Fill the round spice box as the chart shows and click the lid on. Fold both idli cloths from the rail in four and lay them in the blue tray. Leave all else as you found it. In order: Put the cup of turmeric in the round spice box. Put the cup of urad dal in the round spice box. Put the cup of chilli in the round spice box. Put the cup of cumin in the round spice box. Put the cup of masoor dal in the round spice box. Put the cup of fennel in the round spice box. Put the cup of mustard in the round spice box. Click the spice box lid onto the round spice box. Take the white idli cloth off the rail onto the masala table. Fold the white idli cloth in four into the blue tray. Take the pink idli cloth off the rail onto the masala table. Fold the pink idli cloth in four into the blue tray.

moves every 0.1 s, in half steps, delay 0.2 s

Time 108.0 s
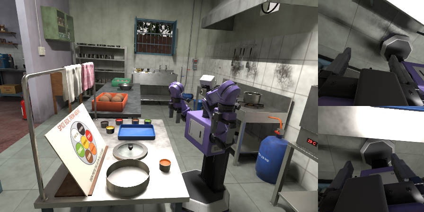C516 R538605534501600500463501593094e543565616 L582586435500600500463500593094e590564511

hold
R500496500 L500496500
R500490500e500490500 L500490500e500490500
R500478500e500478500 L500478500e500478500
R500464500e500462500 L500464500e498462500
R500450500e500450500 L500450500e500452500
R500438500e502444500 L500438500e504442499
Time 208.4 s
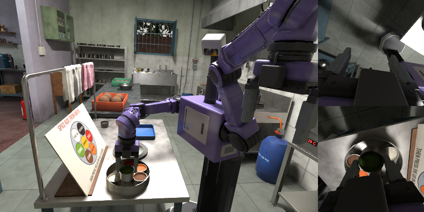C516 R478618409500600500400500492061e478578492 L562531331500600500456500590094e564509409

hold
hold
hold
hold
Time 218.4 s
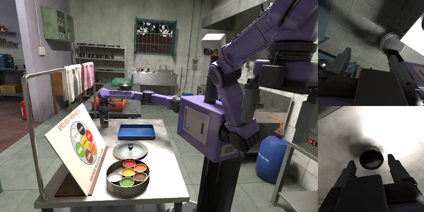C516 R406630569500600500509500600079e490576573 L562531331500600500456500590094e564509409

R502506500
hold
hold
hold
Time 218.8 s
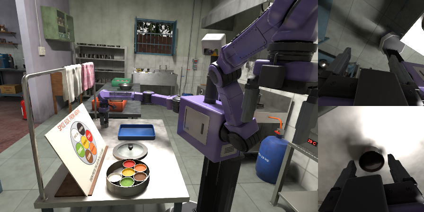C516 R406632569500600500509500600079e490576573 L562531331500600500456500590094e564509409

R500500500500500500497
hold
R500500500500500500497
hold
R500498500500500500497
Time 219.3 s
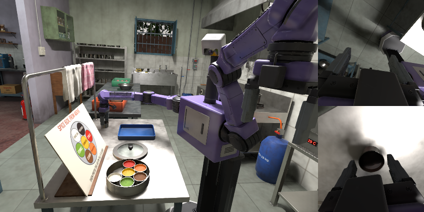C516 R406633570500600500509500600076e490576573 L562531331500600500456500590094e564509409

hold
R500498500500500500497
hold
R500500500500500500497
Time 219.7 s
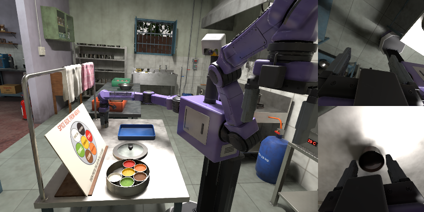C516 R406633570500600500509500600070e490576573 L562531331500600500456500590094e564509409

hold
R500500500500500500497
hold
R500500500500500500497
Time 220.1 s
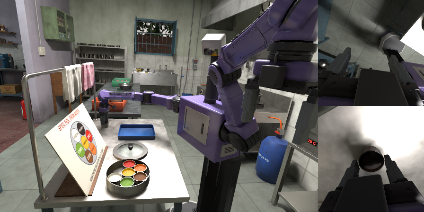C516 R406632570500600500509500600064e490576573 L562531331500600500456500590094e564509409

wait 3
R502488500
R504474499
R507460497
R511452494500502498500
R517454491
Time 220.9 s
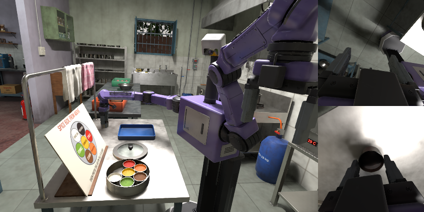C516 R406631570500600500509500600061e490576573 L562531331500600500456500590094e564509409

R522462486500504498500
R530470478500504500500
R543474467500504500500
R558476454500506500500
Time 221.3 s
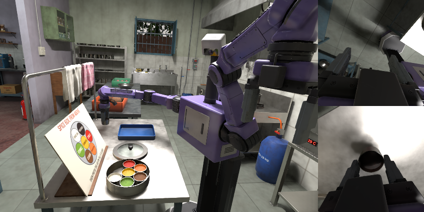C516 R408624568500600500510500599061e491574575 L562531331500600500456500590094e564509409

R574478439500506500500
R589480422500506498500
R598480408500506498500
R604482397498508498500
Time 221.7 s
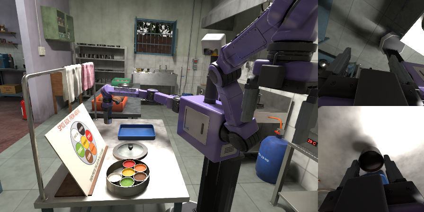C516 R416620562500600500513500599061e498573580 L562531331500600500456500590094e564509409

R604486393
R597488390498508498500
R589488389500508498500
R577488390500508498500
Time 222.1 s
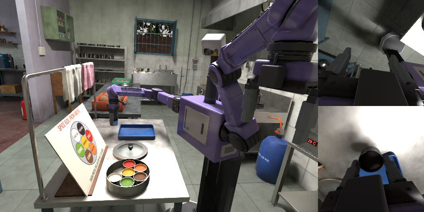C516 R431618547499600500517500599061e505572586 L562531331500600500456500590094e564509409

R568488389500506498500
R562488388500506498500
R559488385500506498500
R557488383498508498500e451502467
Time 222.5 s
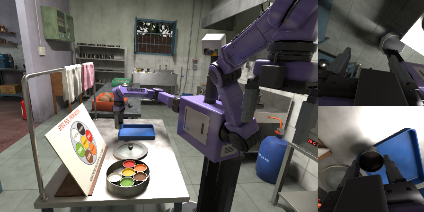C516 R444616530500600501521500598061e506572586 L562531331500600500456500590094e564509409

R555490382e443504460
R550492378498508500500e436506451
R546492377500506500500
R539494376500508500500
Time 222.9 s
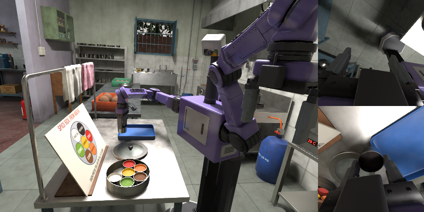C516 R452614515500600500524500597061e499572581 L562531331500600500456500590094e564509408

R531496376500506500500
R525496375498508500500
R517498375498508500500e433498403
R513500375498508500500
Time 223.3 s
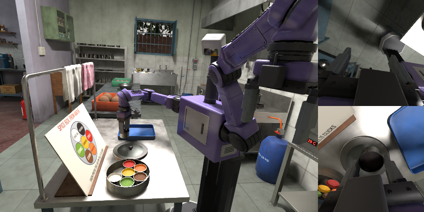C516 R459613496500600501528499596061e488572570 L562531331500600500456500590094e564509409

R509502374498510500500
R506504373498510500500
R504504371498510500500e459496384
R503504375500510500500e467496382
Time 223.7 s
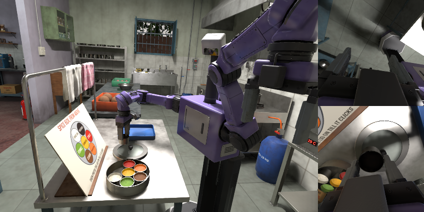C516 R462613476500600501532499595061e478571555 L562531331500600500456500590094e564508409

R502506382500508500500e476498384
R500506392498508502500e484498395
R499506400498508502500e491504408
R498508413
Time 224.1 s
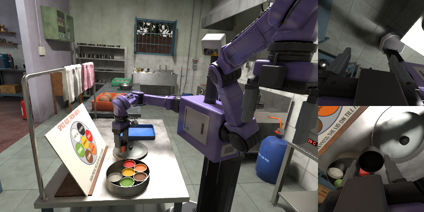C516 R463614454501600501538499593061e472570536 L562531331500600500456500590094e564509409

R499510421
R497516433498502500500
R497518442
R497518452
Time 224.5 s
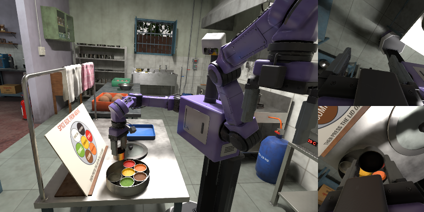C516 R463615439501600501541499591061e471570522 L562531331500600500456500590094e564508409

R497516462
R497510476
R498506488
hold
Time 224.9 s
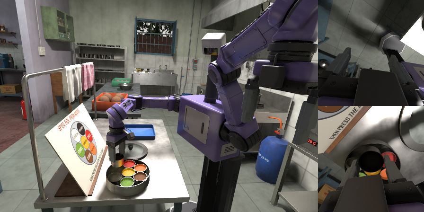C516 R463618431501600500541499591061e472571514 L562531331500600500456500590094e564508409

hold
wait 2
R500504500e500510502
R500508500
R502514502
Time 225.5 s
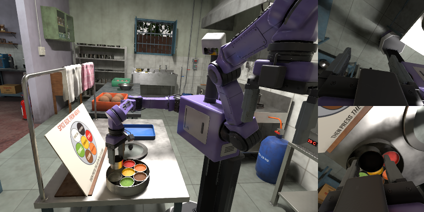C516 R462619429500600500541500591061e472571512 L562531331500600500456500590094e564508409

R502514502
R502514502
R500514500
R500514500
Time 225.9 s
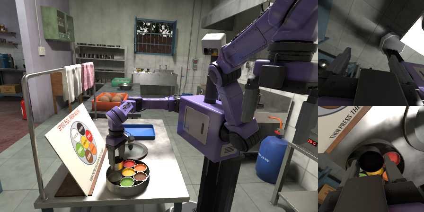C516 R463620429500600500541500591061e472573512 L562531331500600500456500590094e564508409

R500516500500498500500
R502516500
R502516500
R500516500
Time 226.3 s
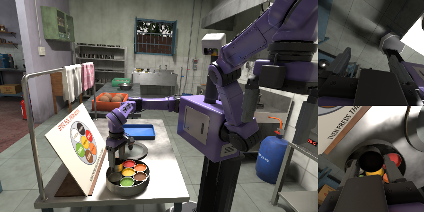C516 R463623429500600500541500591061e472574512 L562531331500600500456500590094e564508409

R500516500
R500516500e501516504
R500514500
R500514500
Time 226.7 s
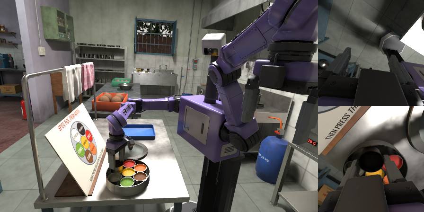C516 R463626429500600500540500591061e472575512 L562531331500600500456500590094e564508409

R500514500
R500514500
R500512502
R500508502
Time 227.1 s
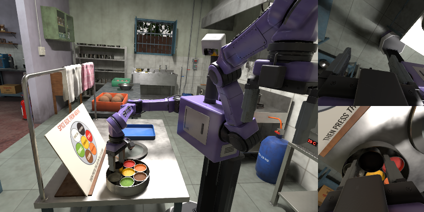C516 R463628429500600500540500591061e472577512 L562531331500600500456500590094e564509409

hold
hold
hold
R500500500500500500506
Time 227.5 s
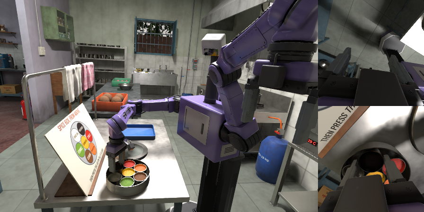C516 R463630429500600500540500591061e472578513 L562531331500600500456500590094e564509409

hold
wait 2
R500498500
R500494500
R500488500
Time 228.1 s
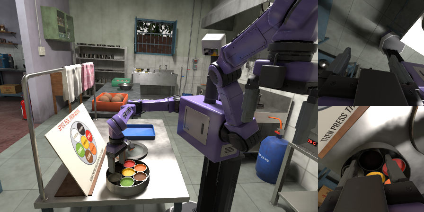C516 R463630429500600500540500591067e472578513 L562531331500600500456500590094e564509409

R500480500
R500474500
R502470500e500486498
R502472500e500490500
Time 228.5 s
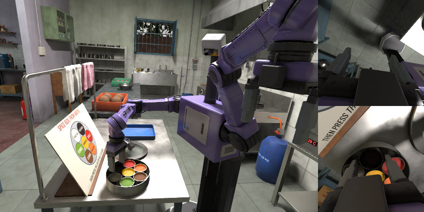C516 R463628429500600500540500591067e472577513 L562531331500600500456500590094e564509409

R500480500
hold
R500496500
hold
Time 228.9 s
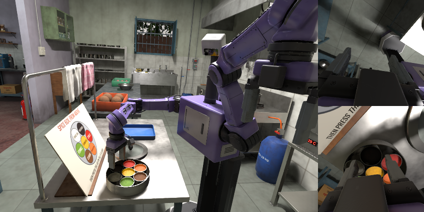C516 R463624429500600500540500591067e472575513 L562531331500600500456500590094e564509409

hold
R501492518500494502500
R505486538500486502500
R509480568500476502500
R511480590500468500497e496500586
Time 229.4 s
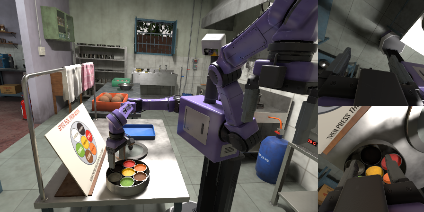C516 R463623430500600500540500592067e472575513 L562531331500600500456500590094e564509409

R516484605500462500500e500506606
R517492613502458498497e507514611
R523498618502458498500e514512615
R523502620502456498497e522512616
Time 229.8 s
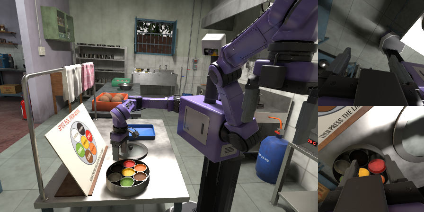C516 R464620441499600499526501597064e471574525 L562531331500600500456500590094e564509408

R525504619502456500500e530516612
R524506616502456500497
R521508610502458500500
R517512601502460500497
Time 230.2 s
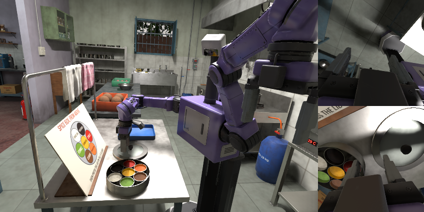C516 R467620460499600499503501600058e473577543 L562531331500600500456500590094e564509408

R512522585502466500500
R509532570504472497500
R506538552502478498500
R503536538502484498500
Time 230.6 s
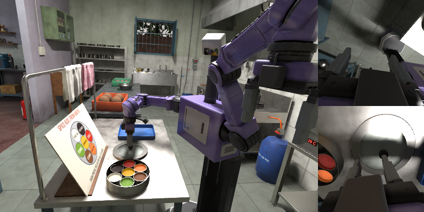C516 R470622476499600499481501598052e480578559 L562531331500600500456500590094e564508409

R501526524
R500514512502496500497
R501506506500498500497
R500502502500500500497e502508502
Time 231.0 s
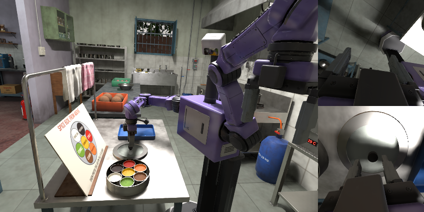C516 R471627483500600499471500596052e484579566 L562531331500600500456500590094e564508409

hold
R500500500500500500497
hold
hold
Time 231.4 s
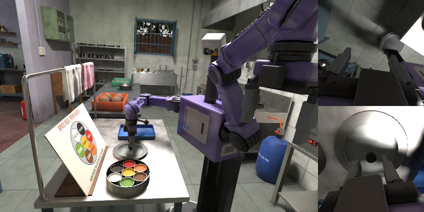C516 R471628484500600500470500596052e485580566 L562531331500600500456500590094e564508409

hold
R500506500
R500516500500500500497
R500526500
R500532500
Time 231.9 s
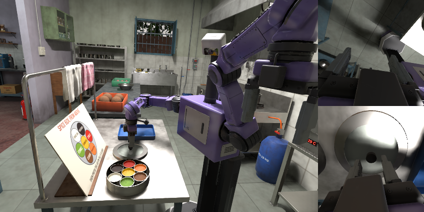C516 R471628484500600500470500595046e485580566 L562531331500600500456500590094e564508409

R500532500
R500528500500500500496
R500524500
R500518500
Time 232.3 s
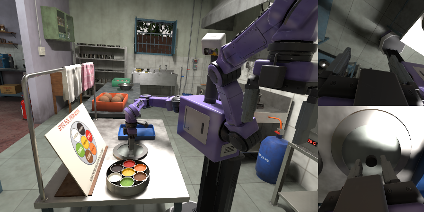C516 R471633484500600500470500595042e485582566 L562531331500600500456500590094e564508409

hold
hold
hold
hold
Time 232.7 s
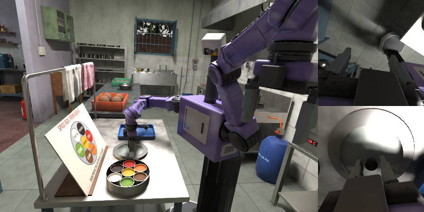C516 R471636484500600500470500595042e485583566 L562531331500600500456500590094e564508409

R500500500500500500460
R500500500502500500460
R500500500502500500460
hold
hold
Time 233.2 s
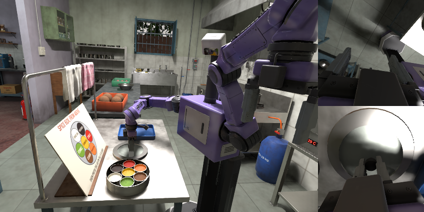C516 R471636484500600500470500596027e485583566 L562531331500600500456500590094e564508409

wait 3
R500490500
R500478500
R500462500
R500452498
R501442496e493486493
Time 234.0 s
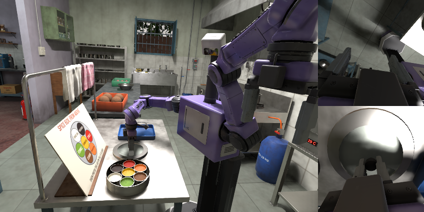C516 R471634484500600501470499595027e485582566 L562531331500600500456500590094e564508409

R502436489
R504434467
R506440444
R508456427500496500500
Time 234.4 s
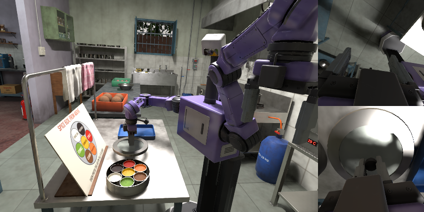C516 R471626483500600501470500595027e484580565 L562531331500600500456500590094e564509409

R509476417500494502500e459496422
R510488413498492502500e462502420
R511496410498490500500e467506411
R513498406498490500500e470506406
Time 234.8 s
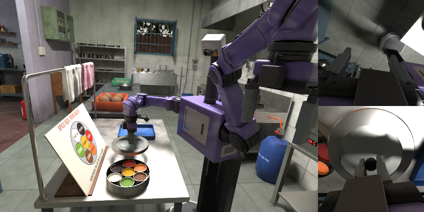C516 R472619473500600501469499595027e478577556 L562531331500600500456500590094e564509408

R514498404500490500500
R514500402500490500500
R513498400498490500500e484500403
R513498400498490500500e489502402
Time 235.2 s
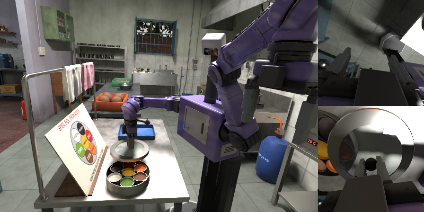C516 R474619457500600501464499593027e473578541 L562531331500600500456500590094e564508409

R514498402498490500500e495506401
R511498408498492500500
R510500415498492500500
R508506425
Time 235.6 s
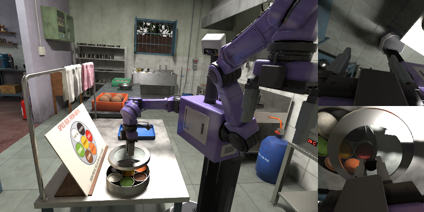C516 R476619442500600501459499591027e471578526 L562531331500600500456500590094e564509409

R506510436e508510435
R506514444
R505518452
R505516460
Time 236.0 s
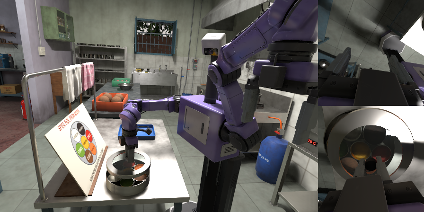C516 R477620430500600501456499590027e472578513 L562531331500600500456500590094e564508409

R503514471
R503510481
hold
hold
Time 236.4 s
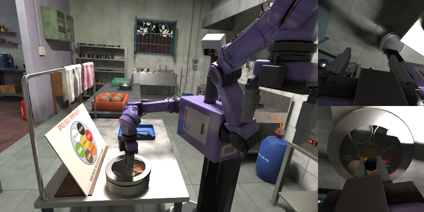C516 R478622424500600500456500590027e473580507 L562531331500600500456500590094e564509409

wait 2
R500500500
R498506502
R498510502
R498514502
